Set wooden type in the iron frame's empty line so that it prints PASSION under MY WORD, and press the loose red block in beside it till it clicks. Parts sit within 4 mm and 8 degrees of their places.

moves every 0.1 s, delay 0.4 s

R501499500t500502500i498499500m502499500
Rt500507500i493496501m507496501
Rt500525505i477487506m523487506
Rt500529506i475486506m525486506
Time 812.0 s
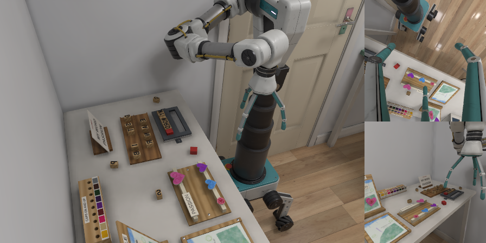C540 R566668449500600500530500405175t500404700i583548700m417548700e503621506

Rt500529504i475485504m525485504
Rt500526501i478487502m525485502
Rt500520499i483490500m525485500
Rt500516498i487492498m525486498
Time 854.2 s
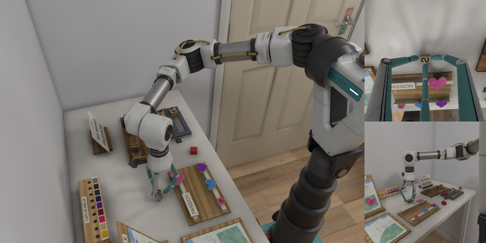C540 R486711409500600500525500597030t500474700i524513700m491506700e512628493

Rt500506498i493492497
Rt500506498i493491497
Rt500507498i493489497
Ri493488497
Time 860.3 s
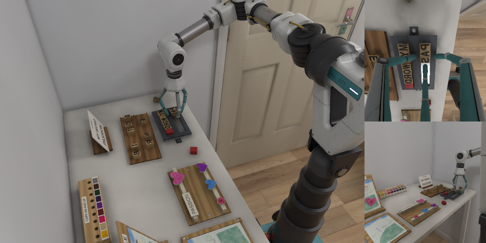C540 R496708508500600499598499481040t500467699i530517699m491506700e566605554

R501491500
R500483500
R494478497499500500500
R485479494497499499500
R467485488495498498500
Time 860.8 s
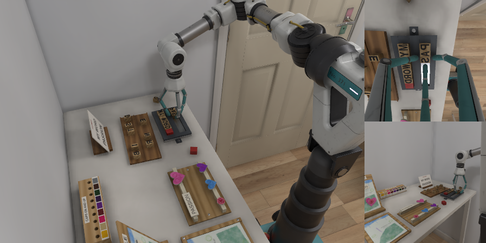C540 R496708508500600499598499481033t500471699i525515700m491506700e566605554

R450492483492497496500
R437497479490497495500
R430498477488496495500
R427499476488496496500
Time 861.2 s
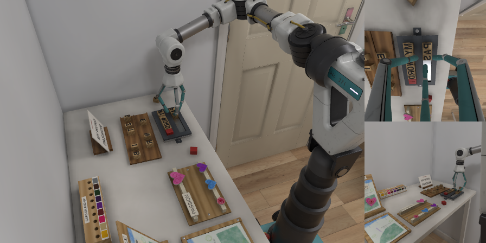C540 R493703508501600497598499481033t500471699i525515700m491506700e567605554

R427498475488496496500e438524451
R433500477489497497500
R441502479490497497500
R455502485493498499500
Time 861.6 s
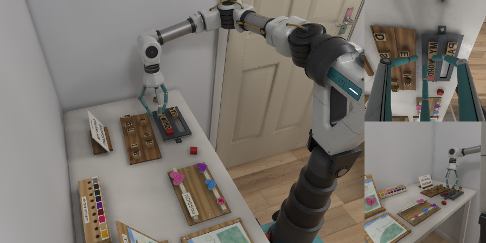C540 R474702501507599487599491485033t500471699i525515700m491506700e553611547

R470502489495499499500
R484501494
hold
R499499499500500501500
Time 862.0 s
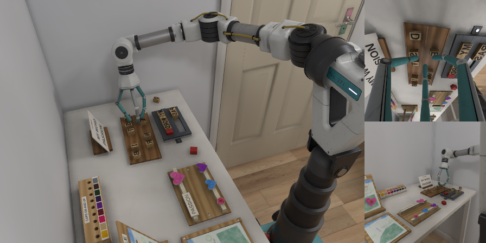C540 R453702494512596475598485490033t500471699i525515700m491506700e534618532

hold
hold
hold
hold
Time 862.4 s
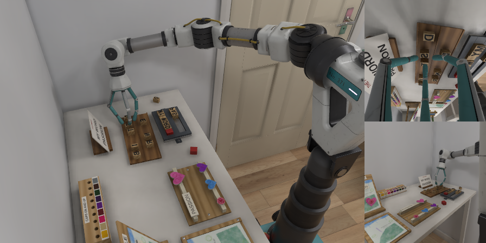C540 R448703491513595472598484491033t500471699i525515700m491506700e527621523

R502498499
R503497499
hold
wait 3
R501505499500501500500
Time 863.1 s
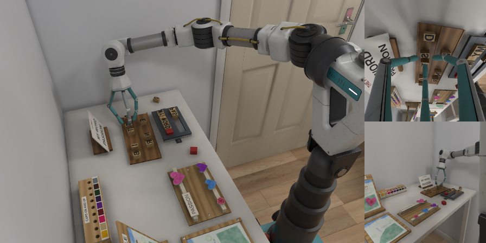C540 R447703491512595472598485492033t500471699i525515700m491506700e527621524

R500511499500502500500
R501515499
R501514499
R501509499
hold
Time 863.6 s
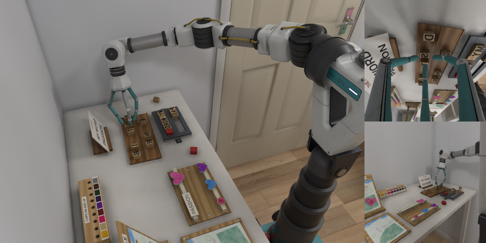C540 R448704491512595472598485491033t500471699i525515700m491506700e527621524

hold
R502499499
hold
hold
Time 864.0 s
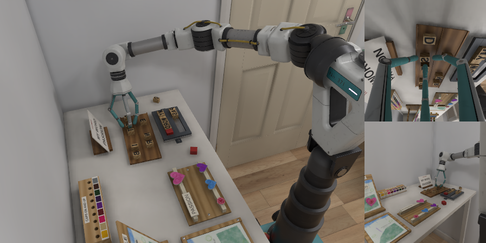C540 R447708491512595472598485490033t500471699i525515700m491506700e527623523

Rt500509500i492495499
hold
Ri494496500
Rt500503500i497498500
Rt500504500i495496500
Rt500505500i493495499
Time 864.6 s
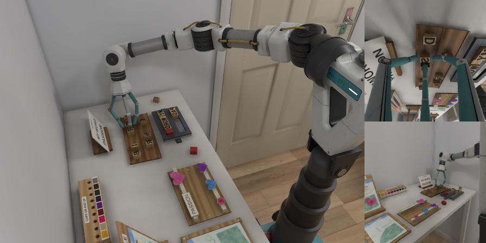C540 R447708491512595472598485490030t500474699i523514700m491506700e527623523

Rt500506499i492493498
Ri492491497
Rt500507498i493489496
hold
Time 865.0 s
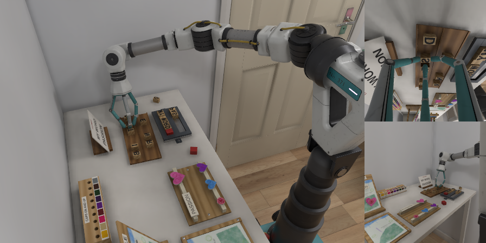C540 R447708491512595472598485490023t500479700i519512700m491506700e527623523

hold
R502490499
R503481500
R509474501
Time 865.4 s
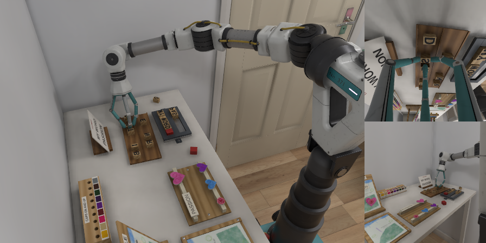C540 R447708491512595472598485490022t500480700i517512700m491506700e527623523

R519473504499501501500
R537480509499501503500
R554488514498502505500
R569495518497502506500
